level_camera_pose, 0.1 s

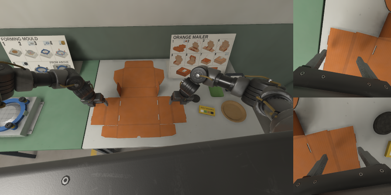R 201 739 386, -6 99 9, 100 6 3, 90. L -301 738 371, 6 99 9, 100 -6 3, 90. Base. Head -7 60. Camera 790, 0 87 50, 100 0 0
R550685347494599509600506503090 L425685343506599509600494503090 B500500500 E500500

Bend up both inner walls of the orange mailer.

R553690343494599509600506503090 L422690339505599509600494503090 E499500
